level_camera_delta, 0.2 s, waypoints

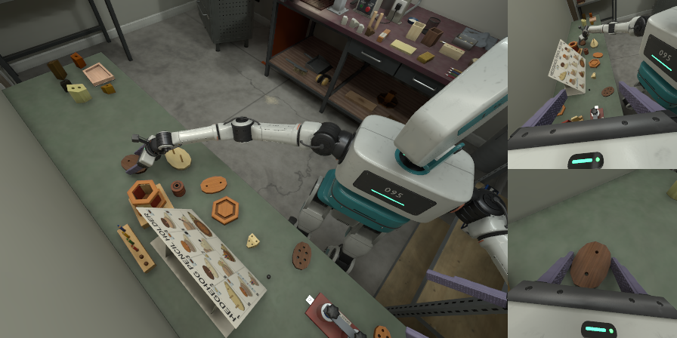R -468 919 601, -70 71 7, 9 0 100, 91. L 375 523 33, -63 60 49, 66 10 74, 128. Base. Camera 1789, 6 84 54, 100 -7 0

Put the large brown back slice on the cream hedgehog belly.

R500471500500500500490 L500500500
